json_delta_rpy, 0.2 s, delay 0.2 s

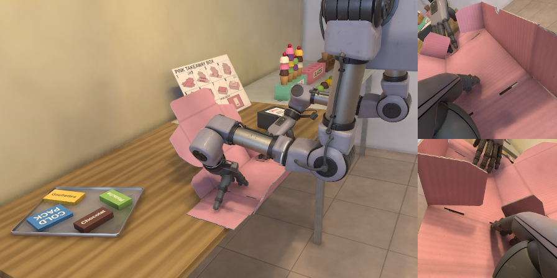R 371 -226 786, 2 0 -100, 49 87 1, 96, tips 17 -27 117, 28 125 114, 5 132 118, -18 122 115, -42 112 96. L 380 152 790, 0 9 -100, -4 100 9, 96, tips 12 30 115, 30 -137 104, 5 -144 110, -20 -140 102, -44 -120 88. Base. Camera -138 1013 1387, 52 -77 -37, -84 -53 -6

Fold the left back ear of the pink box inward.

{"right": {"position": {"x": 0.7, "y": -0.4, "z": -0.3}, "middle": {"middle_x": 0.0, "middle_y": -3.0, "middle_z": 0.0}}, "left": {"position": {"x": 0.8, "y": 34.3, "z": 13.7}, "middle": {"middle_x": 0.0, "middle_y": -2.6, "middle_z": -2.5}}}
